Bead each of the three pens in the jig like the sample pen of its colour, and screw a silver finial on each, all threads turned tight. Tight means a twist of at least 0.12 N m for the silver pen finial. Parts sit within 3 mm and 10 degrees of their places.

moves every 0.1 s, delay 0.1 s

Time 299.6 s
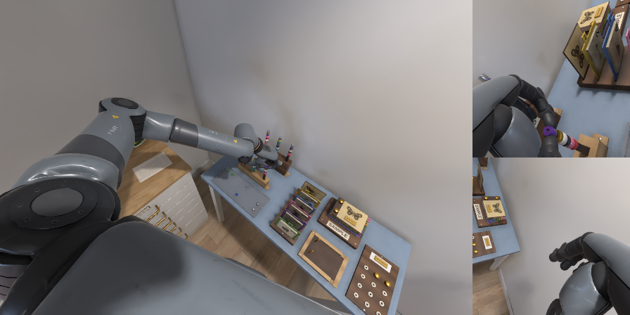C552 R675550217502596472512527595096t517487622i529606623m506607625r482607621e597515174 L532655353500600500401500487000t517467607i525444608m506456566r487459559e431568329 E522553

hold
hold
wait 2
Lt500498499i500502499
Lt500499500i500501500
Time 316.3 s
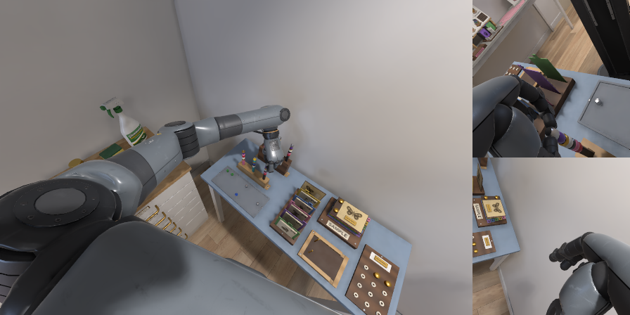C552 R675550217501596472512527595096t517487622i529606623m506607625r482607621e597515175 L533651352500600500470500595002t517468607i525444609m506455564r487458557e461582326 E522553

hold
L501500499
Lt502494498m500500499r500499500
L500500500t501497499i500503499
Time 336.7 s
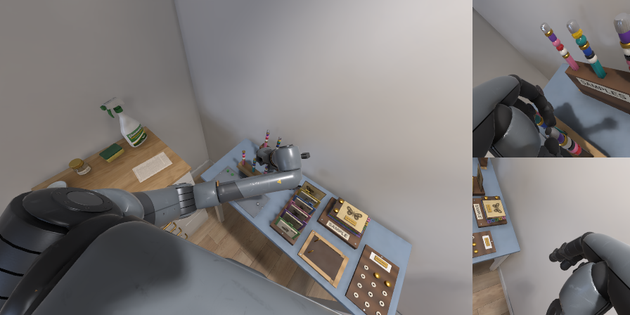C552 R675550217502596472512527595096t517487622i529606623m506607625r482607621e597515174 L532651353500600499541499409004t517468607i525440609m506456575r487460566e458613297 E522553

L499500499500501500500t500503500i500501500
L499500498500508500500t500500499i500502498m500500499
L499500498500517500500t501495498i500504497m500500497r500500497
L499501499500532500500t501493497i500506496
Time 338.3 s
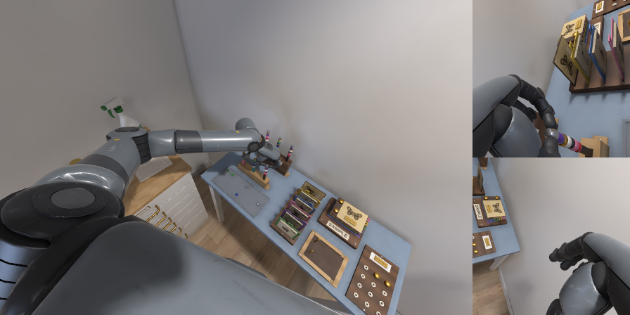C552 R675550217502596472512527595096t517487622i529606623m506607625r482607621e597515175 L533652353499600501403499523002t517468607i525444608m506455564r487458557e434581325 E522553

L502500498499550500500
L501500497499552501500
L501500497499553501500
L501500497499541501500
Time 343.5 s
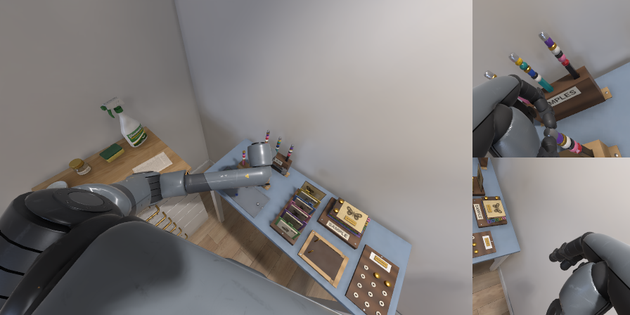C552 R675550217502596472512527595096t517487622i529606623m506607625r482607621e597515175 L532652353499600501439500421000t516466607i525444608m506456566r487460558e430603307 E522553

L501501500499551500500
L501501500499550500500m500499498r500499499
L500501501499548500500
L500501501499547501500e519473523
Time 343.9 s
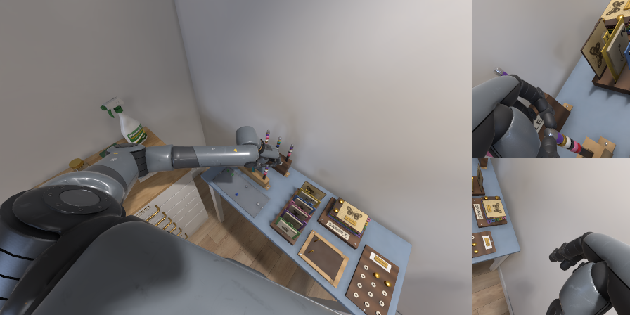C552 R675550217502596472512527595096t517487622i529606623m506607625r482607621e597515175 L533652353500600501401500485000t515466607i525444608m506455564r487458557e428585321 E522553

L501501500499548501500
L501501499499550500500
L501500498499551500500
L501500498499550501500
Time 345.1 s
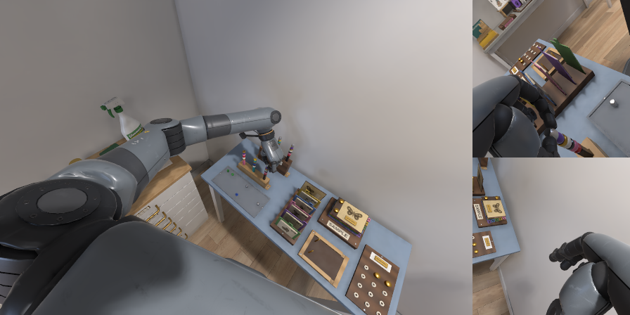C552 R675550217502596472512527595096t517487622i529606623m506607625r482607621e597515175 L534652352500600500443500582001t516467607i525444609m506455563r486457556e452580327 E522553

L500501500500499500500t499500500i500500501
L499501501500498500500t500501500i500499500
L498500502500496500500t500502500i500498500
L497500502500480500500t500502500i500498500
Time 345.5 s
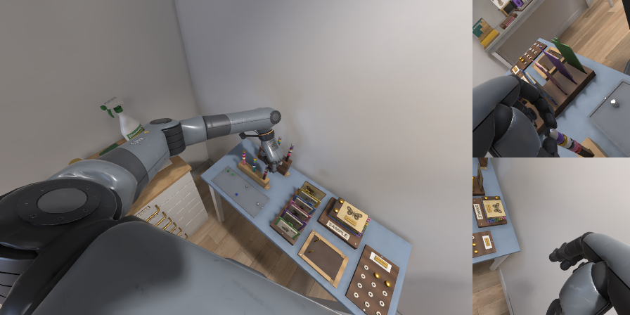C552 R675550217502596472512527595096t517487622i529606623m506607625r482607621e597515175 L533652352500600500441500581003t516468607i525442609m506455563r486457556e451581327 E522553

L498501502500461500500t500504500i500495499m500500501e459502496
L497500501501451500500t501504500i501494500m500501505r500502504
L497499500501449500500t501502500m500500506r500503506e456503489
L498499499500451499500t501500500m500500506r500502507e465515482
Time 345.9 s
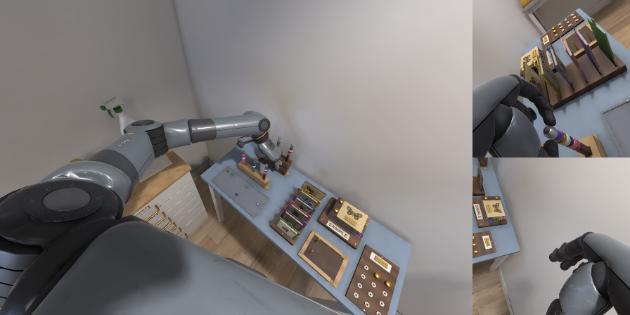C552 R675550217501596472512527595096t517487622i529606623m506607625r482607621e597515174 L532652353498600501407498536010t516472607i525437609m506456566r487459559e433581324 E522553

L500499499500453498500m500500506r500500506
L500499499500453499500m500501505r500500504e483530474
L500499499501451499500m500501504
L500500499501448499500
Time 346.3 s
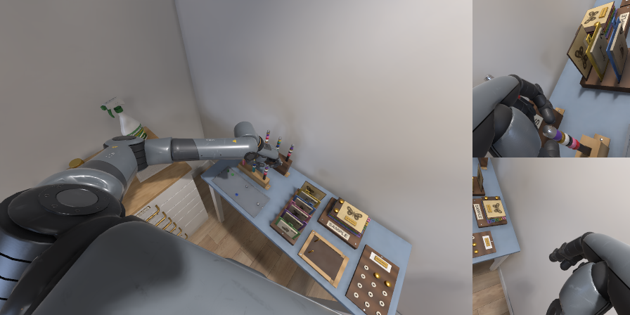C552 R675550217501596472512527595096t517487622i529606623m506607625r482607621e597515175 L532652353499600499406498467010t517472607i526436609m506456573r487460566e425594314 E522553

L500499500501447499500
L500499500501456500500
L500499501501477500500
L500500501501493500500
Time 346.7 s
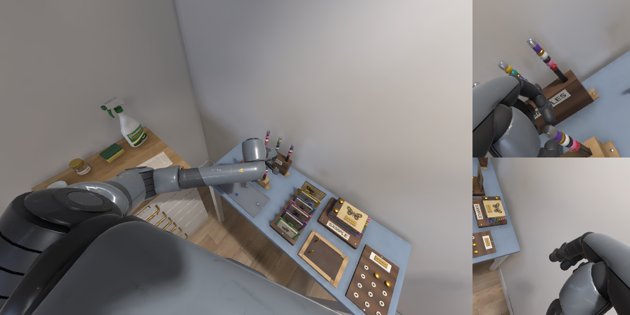C552 R675550217502596472512527595096t517487622i529606623m506607625r482607621e597515175 L532652352500600499447499415009t517472607i526436609m506457575r487460566e432606304 E522553

hold
hold
hold
L501500501t501498500i500502500
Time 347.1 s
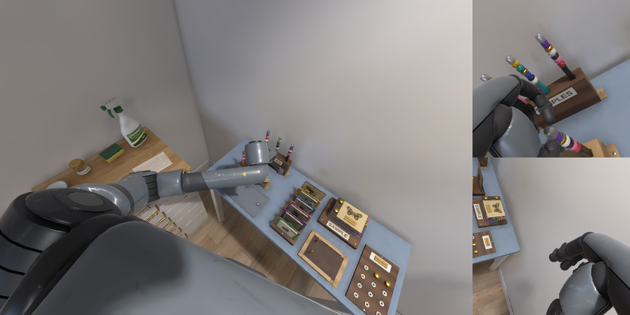C552 R675550217502596472512527595096t517487622i529606623m506607625r482607621e597515174 L532652353500600500449500414009t517472607i526436609m506457575r487460566e432607304 E522553

L502500502t501495500i500505500
L501500502
Lt500497500i500505500
Li500505500
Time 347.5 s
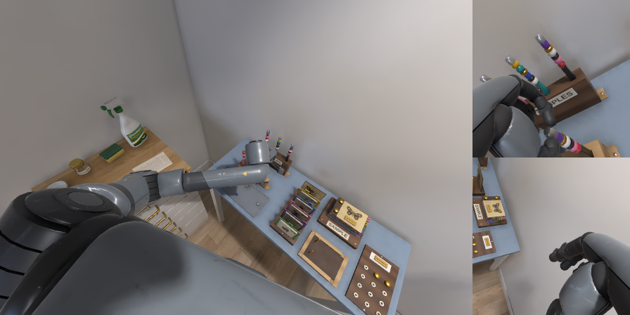C552 R675550217502596472512527595096t517487622i529606623m506607625r482607621e597515175 L532652353500600500449500414003t518468607i525440609m506457575r487460566e433606304 E522553

Lt500503500i500501500
Lt501495497i500506496m500500499r500500499
L500500500500501501500t502486493i499513491m500500497r500500497
L500500499500508500500t503480490i499517488
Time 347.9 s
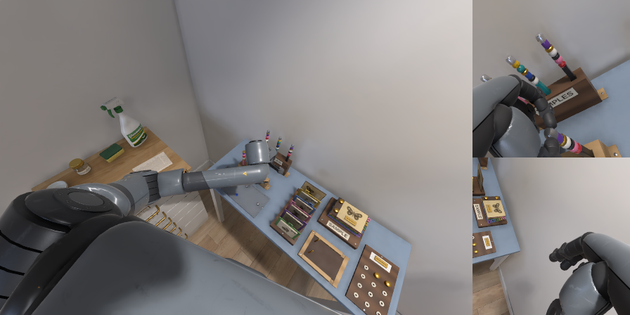C552 R675550217502596472512527595096t517487622i529606623m506607625r482607621e597515175 L532652353500600500449500414002t518468607i525443608m506456574r487460566e433606304 E522553

L500500499500514500500t503483492i499515490m500500497r500500497
L499500499500510500500t502486494i499513492m500500497r500500497
Lt501491496i499510495m500500497r500500497
Li499509495m500500497r500500497
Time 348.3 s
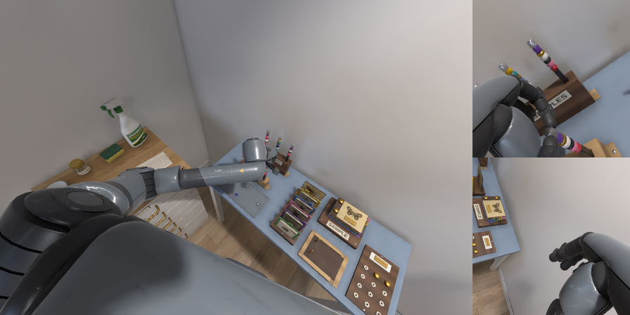C552 R675550217502596472512527595096t517487622i529606623m506607625r482607621e597515174 L532652353500600500437500422001t517467607i525443609m506456570r487460561e430604306 E522553

Lm500500497r500500497
L500501500500502500500m500500497
L501501500500514500500
L501501500499526501500i499510495m500500497r500499499e489480517
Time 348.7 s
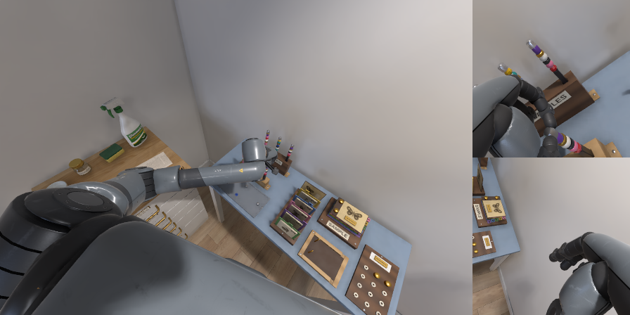C552 R675550217501596472512527595096t517487622i529606623m506607625r482607621e597515175 L532652353500600501435501424001t517467607i525443609m506456566r487460558e429603307 E522553

L500500501499531501500t502488495i499512493m500499498
L500500500500530500500t503486494i499514492m500499498r500499499
L501500500500519499500t503484492i499515490r500499499
Lt503483491i499517489r500499499
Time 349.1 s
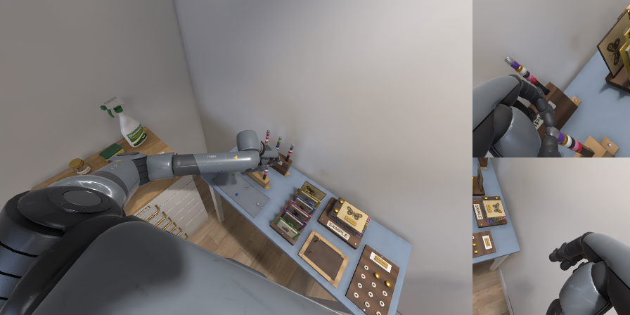C552 R675550217502596472512527595096t517487622i529606623m506607625r482607621e597515174 L533652353500600501409500458000t517466607i525443609m506455564r487459557e426594313 E522553

Lt502487494i499514492r500499499
Lt501491496i499510494m500499499r500499499
Lt502489495i499512493
Lt502487494i499513492
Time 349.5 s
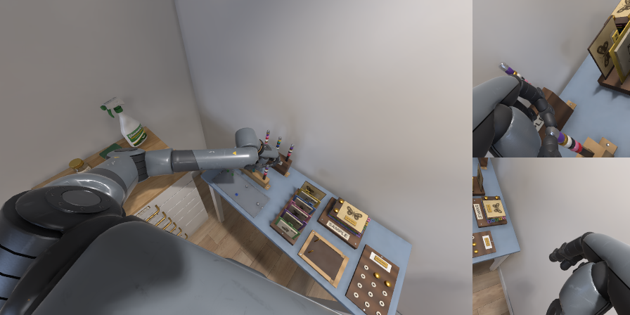C552 R675550217502596472512527595096t517487622i529606623m506607625r482607621e597515174 L533652353500600501409501460001t517466607i525443609m506454563r486457556e426594314 E522553

Lt501493497i499507496
L500500500500499501500t500501500i500501500
L499500499500498501500i500499500m500501501
L498500498500497500500t500501500i500498500
L498500498500490500500t500502500i500498500
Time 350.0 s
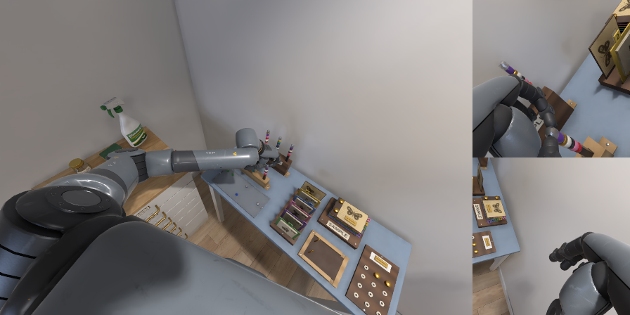C552 R675550217502596472512527595096t517487622i529606623m506607625r482607621e597515175 L532652353500600501410500457003t517468607i525442609m506455563r486457556e426595313 E522553

L498500499500476500500t500503500i500497500
L499500499500466500500t500505500i501494500m500501504r500502504
L501499499500463500500t500503500m500500506r500501505
L501499500500471500500t500501501i500497500m500500506r500500507e516517488
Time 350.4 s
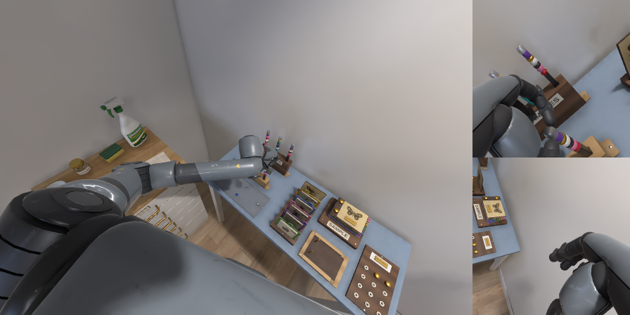C552 R675550217502596472512527595096t517487622i529606623m506607625r482607621e597515175 L532652352500600500436500423010t517472607i525436609m506456567r487459559e430604306 E522553

L500499500501486500500m500500506r500501506
L500500501501496500500m500500505r500501505
Lm500500504r500501503
hold
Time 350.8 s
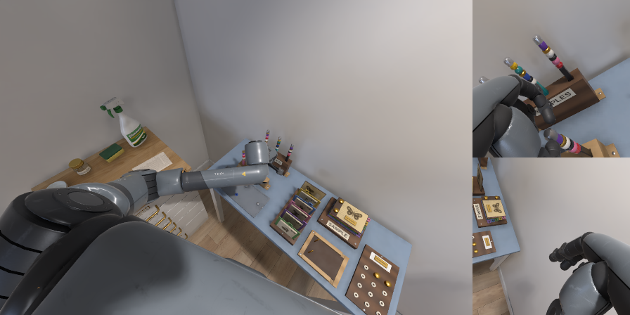C552 R675550217502596472512527595096t517487622i529606623m506607625r482607621e597515174 L532652352500600500447500415010t517472608i526435609m506456574r487460566e432606304 E522553

Lt500495500i499505500r500500501
hold
Li499505500
Li499506500
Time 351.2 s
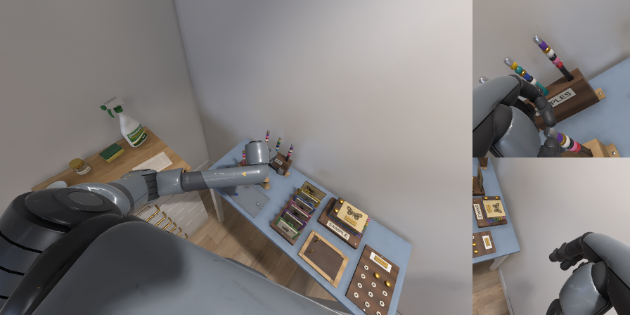C552 R675550217502596472512527595096t517487622i529606623m506607625r482607621e597515175 L532651352500600500447500415003t517468608i525440609m506456575r487460567e432606305 E522553

hold
Lt501499498i500503498
Lt502491495i500508494m500500498r500500498
Lt503484491i499513490m500500497r500500497
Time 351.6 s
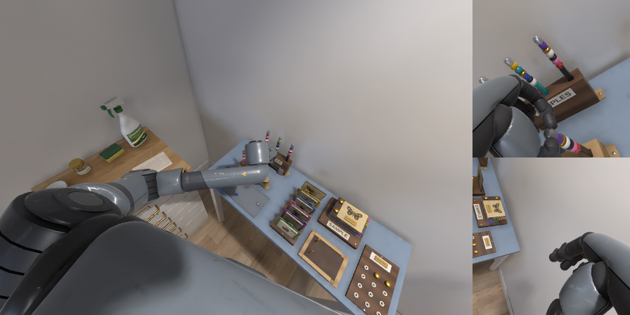C552 R675550217502596472512527595096t517487622i529606623m506607625r482607621e597515175 L532651352500600500447500415002t517468607i525443609m506456574r487459566e432606305 E522553

Lt503483491i499515489m500500497r500500497
Lt502488494i499512492m500500497r500500497
Lt502492496i500508495m500500497r500500497
Lt502493497i500507496m500500497r500500497
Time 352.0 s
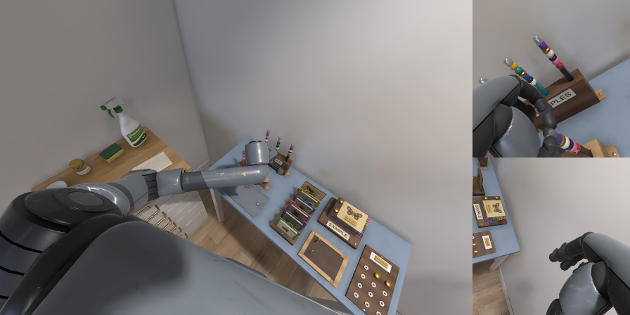C552 R675550217502596472512527595096t517487622i529606623m506607625r482607621e597515174 L532651353500600501447501415001t517467607i525443609m506456570r487459562e432606305 E522553

Lm500500497r500500497
Lm500500497
L500500501499504500500m500500497r500499497
L500500501500511500500
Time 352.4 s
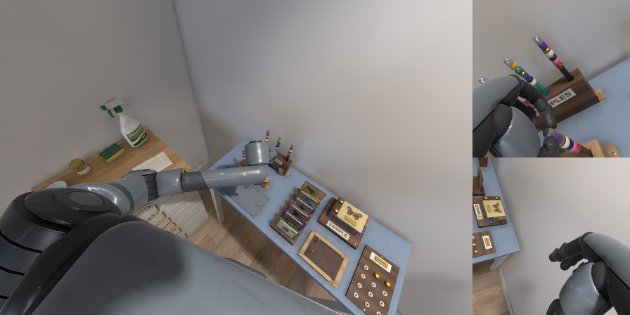C552 R675550217502596472512527595096t517487622i529606623m506607625r482607621e597515175 L532652353500600500445500417002t517467607i525443609m506456566r487459559e432605305 E522553

L500500501500513500500t501493497m500500497
Lm500499498r500499499
hold
hold
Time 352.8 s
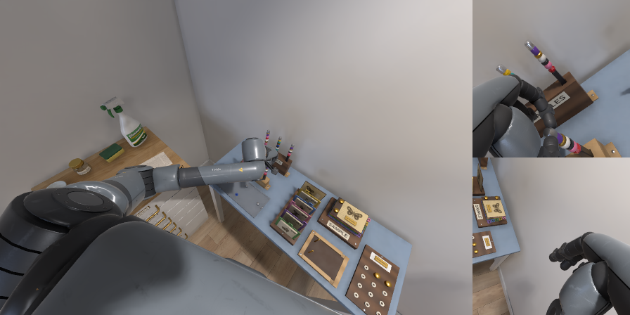C552 R675550217502596472512527595096t517487622i529606623m506607625r482607621e597515174 L532652353500600500436500423002t518467607i525443609m506455563r486458557e430604306 E522553

Lt501491496i499509494
L500500500500508501500t501488494i499512492
L500500500500521501500t502486493i499514491
L501500500500530500500i499513491
L501500500499533500500i499514491
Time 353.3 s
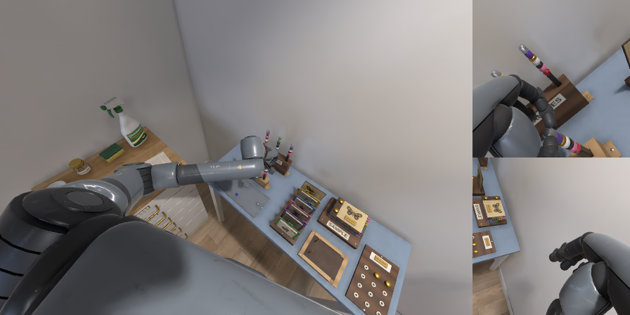C552 R675550217502596472512527595096t517487622i529606623m506607625r482607621e597515175 L532652353499600501422500438002t518467607i525443609m506455563r486458557e427599310 E522553

L500500501499526500500t502484492i499515489
L500500501500513500500t503482491i499517488
Lt502482491
Lt502480490i498519487
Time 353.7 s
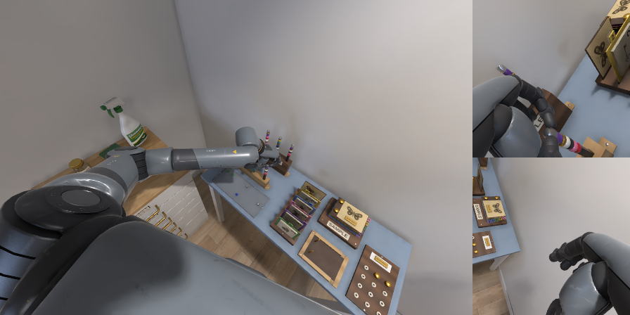C552 R675550217502596472512527595096t517487622i529606623m506607625r482607621e597515174 L533652353500600501407500464002t518467607i525443609m506455563r486458557e426593314 E522553

hold
L500500500499508500500
L501500500499521500500
L501500500500530501500
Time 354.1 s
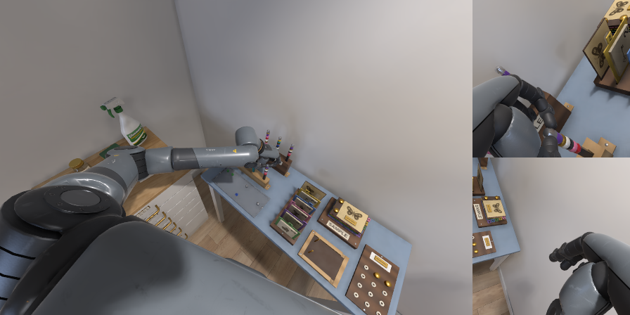C552 R675550217502596472512527595096t517487622i529606623m506607625r482607621e597515175 L533652353500600500404500472001t517467607i525443609m506455563r486458557e426590317 E522553

L501501500500533501500
L501500500500526500500
L500500500500513500500
hold
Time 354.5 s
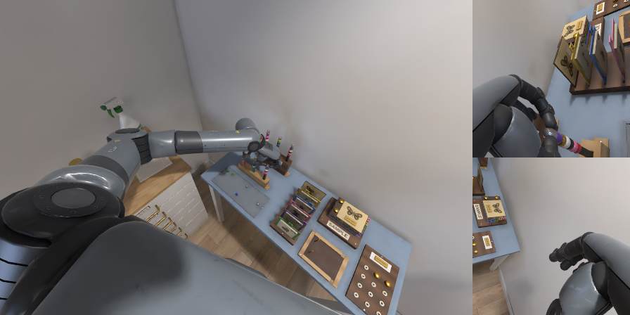C552 R675550217502596472512527595096t517487622i529606623m506607625r482607621e597515175 L533652353501600501401500511001t517467607i525443609m506455563r486458557e430583322 E522553

hold
L500500500500515501500
L501500499500528501500
L502500499500533501500
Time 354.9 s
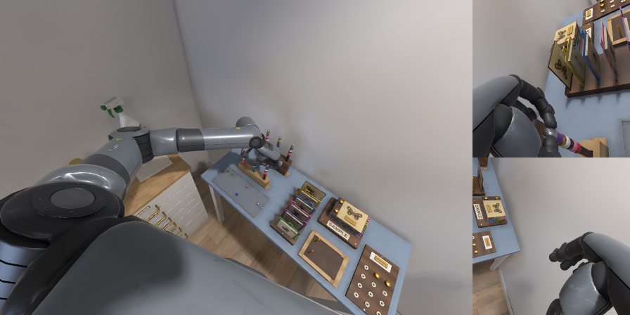C552 R675550217502596472512527596096t517487622i529606623m506607625r482607621e597515175 L534652353500600501404500526001t517467607i525443609m506455563r486458557e434582324 E522553

L501500499499532501500
L501500499499521500500
hold
Lt502482491i499518487
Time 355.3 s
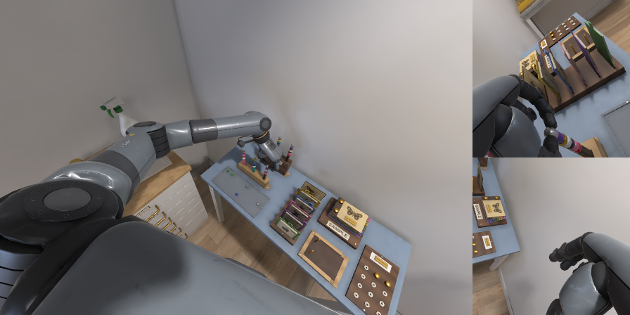C552 R675550217502596472512527595096t517487622i529606623m506607625r482607621e597515174 L533652352501600500419501559002t518467607i525443609m506455563r486458557e441582326 E522553

Lt502480490i498520486
hold
Lt502485493i499515490
Lt501495498i500505497
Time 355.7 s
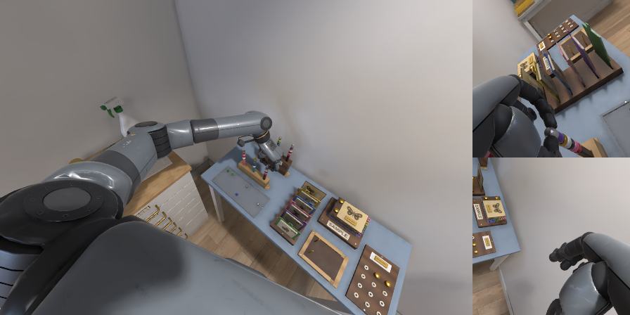C552 R675550217502596472512527595096t517487622i529606623m506607625r482607621e597515174 L534652352501600500419501559002t518467607i525443609m506455563r486458557e442582326 E522553

L499500500501499501500t500501500i500499500
L498500501501497501500t500501500i500498500
L498500501500494500500t499502500i500498500
L498500501500481500500t500502500i500498500
